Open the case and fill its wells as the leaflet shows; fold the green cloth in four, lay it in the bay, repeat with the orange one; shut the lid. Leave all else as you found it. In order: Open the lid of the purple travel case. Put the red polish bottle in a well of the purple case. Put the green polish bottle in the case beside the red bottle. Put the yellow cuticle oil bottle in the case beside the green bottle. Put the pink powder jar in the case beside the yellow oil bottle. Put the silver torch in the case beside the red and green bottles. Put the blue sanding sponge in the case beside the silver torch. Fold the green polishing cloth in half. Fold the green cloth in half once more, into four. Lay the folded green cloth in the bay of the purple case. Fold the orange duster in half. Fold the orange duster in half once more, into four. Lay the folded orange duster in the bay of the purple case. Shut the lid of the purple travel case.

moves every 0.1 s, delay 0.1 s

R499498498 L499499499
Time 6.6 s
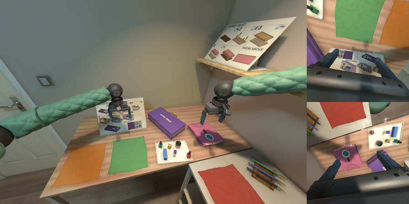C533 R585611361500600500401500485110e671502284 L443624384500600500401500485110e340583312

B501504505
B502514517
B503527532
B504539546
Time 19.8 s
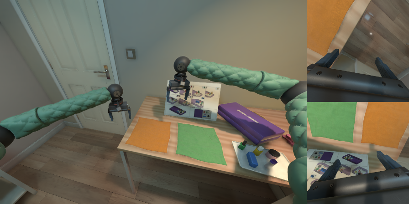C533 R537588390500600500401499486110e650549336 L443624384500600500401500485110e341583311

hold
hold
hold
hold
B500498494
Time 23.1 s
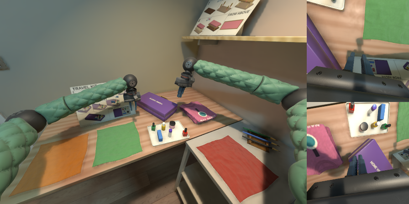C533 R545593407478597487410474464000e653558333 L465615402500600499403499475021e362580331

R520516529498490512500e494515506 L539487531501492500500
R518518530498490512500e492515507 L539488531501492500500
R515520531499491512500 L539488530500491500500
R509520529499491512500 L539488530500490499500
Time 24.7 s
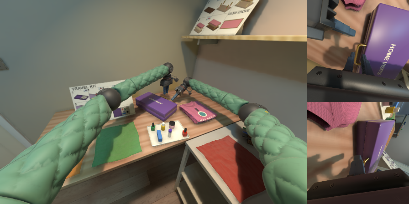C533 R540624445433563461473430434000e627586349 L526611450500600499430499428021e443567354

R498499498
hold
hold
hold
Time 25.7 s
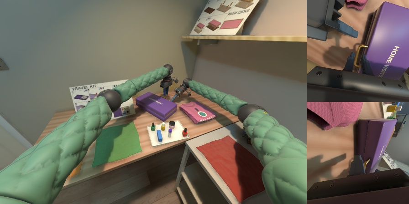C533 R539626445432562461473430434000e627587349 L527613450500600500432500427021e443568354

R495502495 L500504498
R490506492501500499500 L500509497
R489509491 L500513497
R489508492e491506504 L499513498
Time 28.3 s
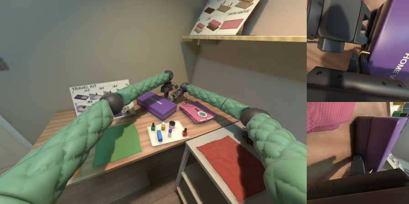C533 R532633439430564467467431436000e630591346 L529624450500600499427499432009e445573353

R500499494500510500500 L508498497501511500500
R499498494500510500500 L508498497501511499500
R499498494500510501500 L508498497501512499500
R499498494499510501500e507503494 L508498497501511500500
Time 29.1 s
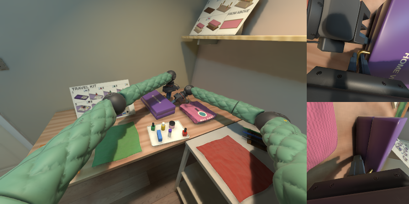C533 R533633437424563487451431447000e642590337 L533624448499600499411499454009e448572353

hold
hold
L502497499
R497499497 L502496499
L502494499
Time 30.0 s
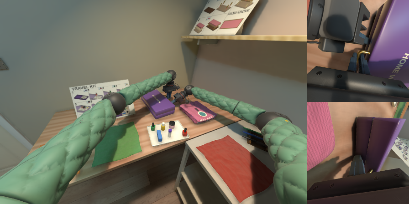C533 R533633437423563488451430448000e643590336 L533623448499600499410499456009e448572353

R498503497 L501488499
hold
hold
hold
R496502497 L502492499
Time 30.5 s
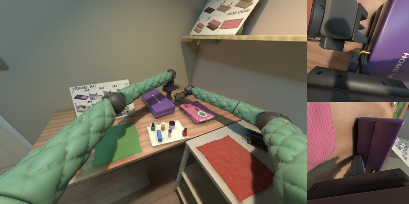C533 R533633437423563488451430448000e643590336 L533622448499600499410499456009e448572353

R495503496 L503492499
R494504496 L504491500
R494505496
R494506496
R495506496 L502490499501499499500
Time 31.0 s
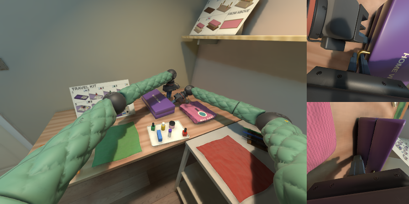C533 R533633437423563488451430448000e643591336 L533622448499600499410499456009e449571353

R497502497 L501494499
R498503498 L500495498
R499503498 L500496498
hold
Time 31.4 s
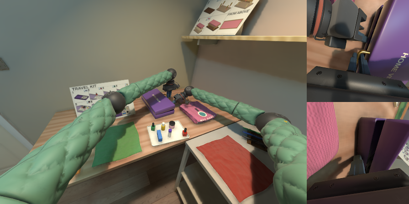C533 R533635437423563488451430448000e643591336 L533620448499600500410499457009e448571354

hold
R500500499 L500491498
R501498500 L498484497
R505495501 L494472496
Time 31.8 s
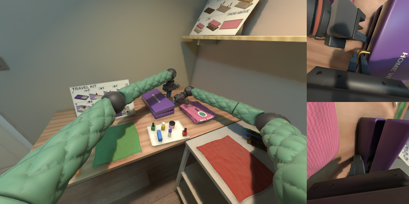C533 R533635437423563488451430448000e643592336 L533620448499600500410499457009e447571354

R509491501 L491462494e502483501
R512486501 L485457491e494481501
R514482501 L480456488e488482501
R515481502 L476459486
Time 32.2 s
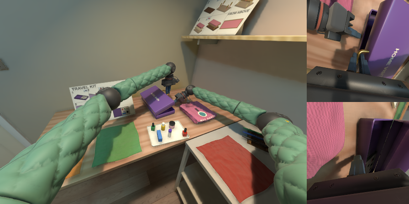C533 R537632437423563487451430448000e644590335 L529606446500600500410500456009e441564354

R517481502 L474464486500500500510
R518481501 L471468485499500501504
R519480496501499498540 L468471484
R518477481504495495540 L465474482
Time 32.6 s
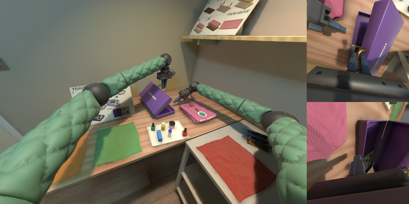C533 R544625439423563488451430447000e647587333 L519591441500600501410500456017e428559354

R515474466508491492540e517483488 L463478481500500500500e468493496
R510475456509488490533e519481485 L462482480e464483494
R506478451510487489500e518484485 L460484480e462485493
R504480448510487488500e517486484 L459488479e461486490
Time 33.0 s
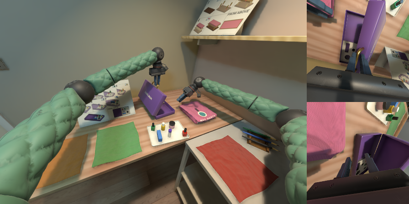C533 R551615427432572486451441436043e656579327 L504582434500600501410500456013e410554352

R503481448510487488500e515487485 L459493479e461486488
R502482448509487488500e513487486 L459497479e462493487
R500484448509487488500e511487488 L459501479
R497488448508488487500 L464506481
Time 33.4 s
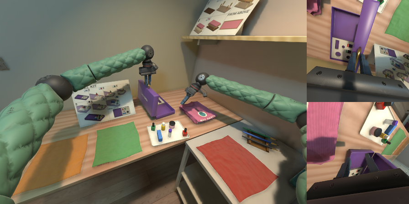C533 R552608405448584487456460420043e665572318 L487579426500600501410500456013e390548346

R495491446508488486500 L468508484
R494495447507489486500 L479506489
R494500446507489485500 L488504493500500500506
R494507446507489485500 L495501496
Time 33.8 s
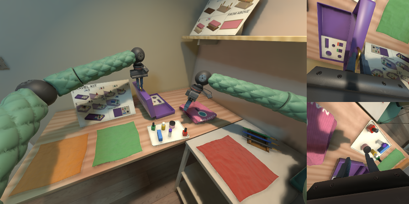C533 R551604383468594491464479409043e669567313 L474582419500600500410500456013e378551341

R494513449506490485500e495499506 L498498498
R495519458505491485500e493502510 L498490499
R496521470504493487500e492505512 L496482498500500500513
R497521482503495491500e492507511 L486476494e496485497
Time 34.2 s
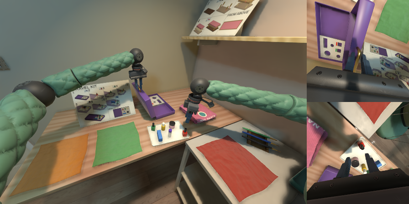C533 R549609365488599496474493404043e669567314 L473582419500600500410500456019e376551341

R499515493502497494500 L474476489e484475489
R499507497 L463487485500501500500e472483482
R499501498 L457504482e467503480
L454515482500502500500e467512480
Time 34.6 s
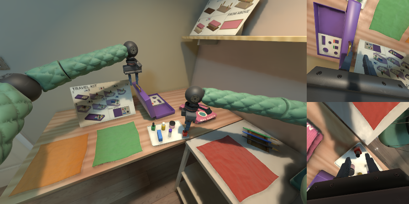C533 R549617359500600500480500402043e667568316 L463573415499600501410500456032e368543335

L455519483
L460522484499501500500
L462527484499501500500
L467531486500503500500
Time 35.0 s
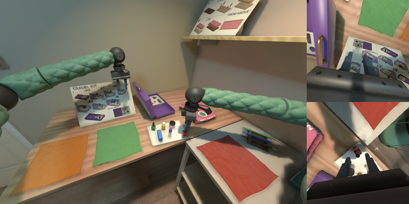C533 R549617359500600500480500402043e667568316 L447580409499600501409500458032e352548325

L471533487500505500500e480518483
L478532489500507500500
L485527492500506500500
L492521495500504500500
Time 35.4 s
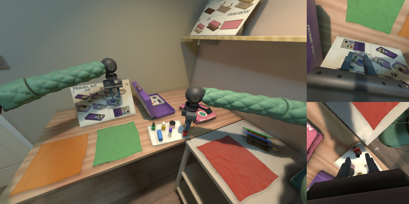C533 R549617359500600500479500402043e668568316 L433595404499600500407500464032e343554316

L496513498500502500500
L499507499
hold
hold
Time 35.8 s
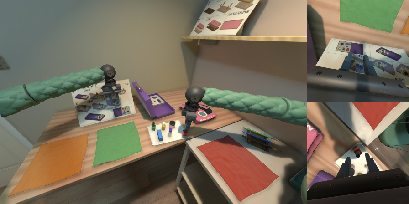C533 R549617359500600500479500402043e668568316 L431602403500600500405500468032e341558315

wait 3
L499497498
hold
L499498498
hold
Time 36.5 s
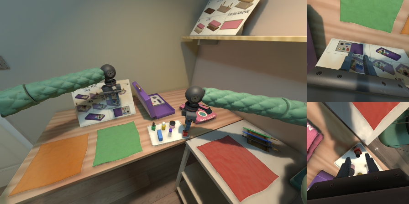C533 R549617359500600500479500402043e667568316 L431602403500600500405500468032e341558315

hold
R499506499500494500500
R498515499500490500500
R499522499501493500500
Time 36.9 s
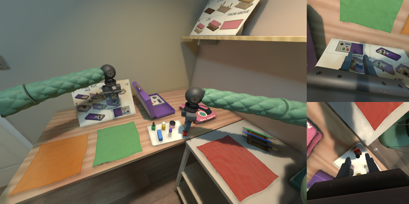C533 R549619359500600500485500401043e667568316 L431602403500600500405500468032e341558315

R499525499
R499524499
R499520499
R500511499
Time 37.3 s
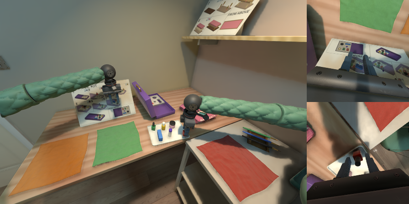C533 R549628359500600500489501401043e667572316 L431602402500600500405500468032e341558315

hold
hold
R499498499500500500460
R499498499500500500460
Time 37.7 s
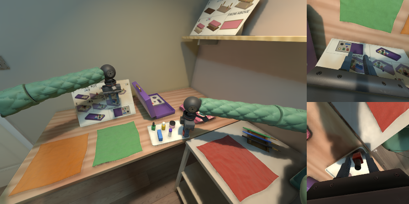C533 R549631359500600501489501401043e667574316 L431602402500600500405500468032e341558315

R499499499500500500460
R499499499500500500469
hold
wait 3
R498488500500497500500e495495506
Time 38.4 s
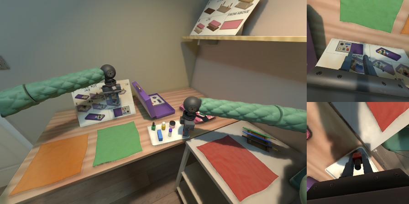C533 R549631359500600500489500401024e667574316 L431602403500600500405500468032e341558315

R496478504500493500500e494491509
R488471516500490500500
R480470528500488499500
R473474539500488499500
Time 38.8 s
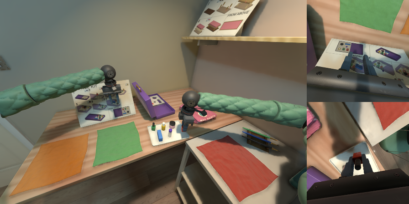C533 R546623364500600500500500400024e665571319 L431602403499600500405500468032e340558315

R470481543500489500500
R469485545500491500500e464497538
R469486544501492500500
R469488544501493500500
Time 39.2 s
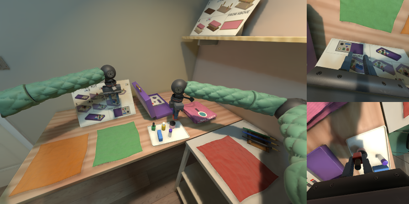C533 R535616380500600499514499401024e652569334 L431603402500600500405500468032e341558314

R469490545501495500500
R468493546501497500500
R469495546501498500500e458500529
R468495547e454500529
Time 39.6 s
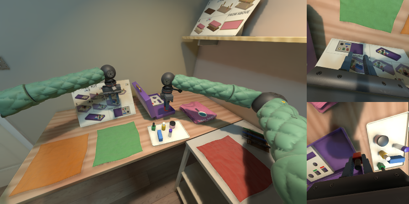C533 R520613402500600499522499403024e636569347 L431602402500600500405500468032e341558314

R469496546501499500500e453500527
R469498545501497500500e453499525
R469500546501496500500
R469505546501493500500
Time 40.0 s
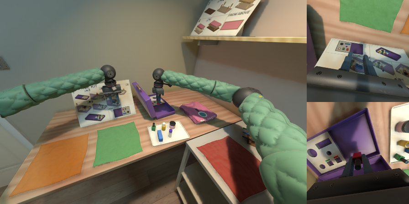C533 R509612420501600499525499403024e618567358 L431603402500600500405500468032e341558314

R470510545501490500500
R475514539501490500500
R479517532502491500500
R488519518502494501500e474508507
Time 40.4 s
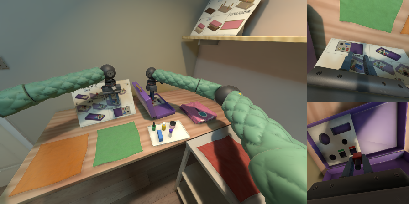C533 R496616439501600499537499407024e599568366 L431602402500600500405500468032e341558314

R497519506e485510504
R502515501
R502512499
R501508499
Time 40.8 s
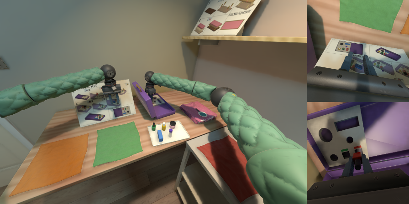C533 R493624444500600500542500409024e595571367 L431602402500600500405500468032e341558314

R501506499
R501503499
hold
R501499498
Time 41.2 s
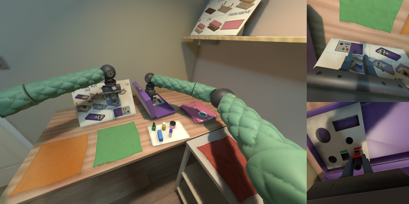C533 R493627444500600500542500409024e595573367 L431602402500600500405500468032e341558314

hold
hold
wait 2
R502499500
hold
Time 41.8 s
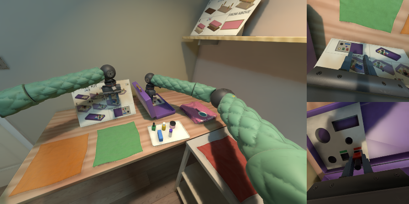C533 R493627444500600500542500409024e595573367 L431602402500600500405500468032e341558314

R502498499
hold
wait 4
R501499498
R502501497499500500500
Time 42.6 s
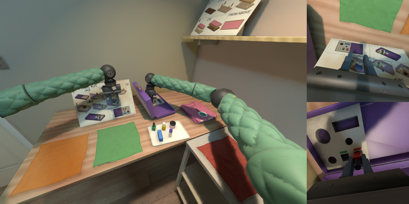C533 R494627444500600500542500409024e595573366 L431602402500600500405500468032e341558314

R502502497
R501503498
R501504499
R501505499
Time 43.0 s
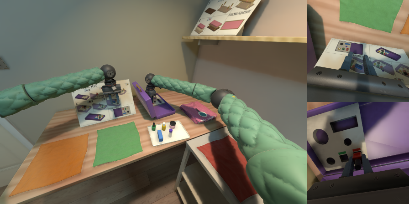C533 R494628443500600499542499409024e595574366 L431602402500600500405500468032e341558314

R501504499
R500504499
R500503499
R501501499
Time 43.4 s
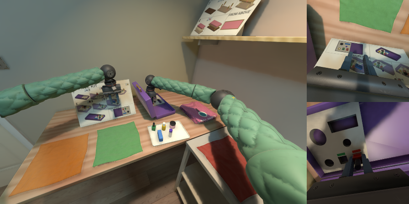C533 R494631443500600499542499409024e595575366 L431602402500600500405500468032e341558314

hold
hold
R501498499500500500510
hold
hold
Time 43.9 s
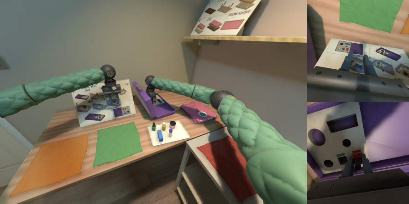C533 R494632443500600499542499409024e595576366 L431602402500600500405500468032e341558314

hold
hold
R500492499
R500481499
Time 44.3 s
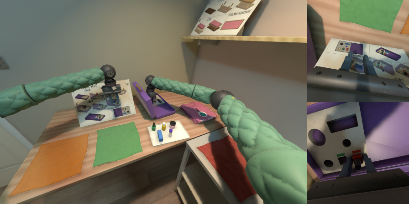C533 R494632443500600499542499409034e595575366 L431602402500600500405500468032e341558314

R502466496500499500500e495487503
R504454492500498500503e501480501
R508451482500495500500e508481499
R511454471500491500500e516484496
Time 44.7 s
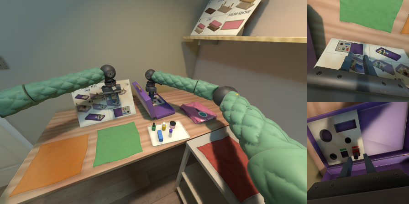C533 R495617441500600500544500410037e597570366 L431603402500600500405500468032e341558313

R515466461500488500500
R518474454500487500500
R520483450499486500500
R520487448499485500500e530499487
